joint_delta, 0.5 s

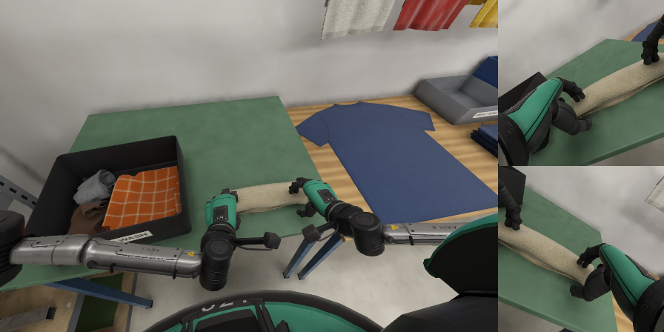R joints 28 83 -82 136 -30 -48 113, 345 -213 904, 34 18 -93, 94 0 34, 46, tips 15 16 124, 24 77 125, 6 77 125, -10 40 66, -22 39 59. L joints 60 28 -110 123 -11 -88 113, 348 -30 904, 34 -18 -93, -94 0 -34, 46, tips 15 -17 124, 23 -78 126, 6 -77 125, -9 -40 66, -21 -39 60. Torso joints 358. Base. Head -11 49. Camera 89 -16 1411, 63 -13 -77, -20 -98 1

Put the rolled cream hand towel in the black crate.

R523507513515592508443529t500484500i500516500m500516500r500500500l500500500 L514514522518552508480528t500516500i500485500m500484500r500500499l500500500 B500500500
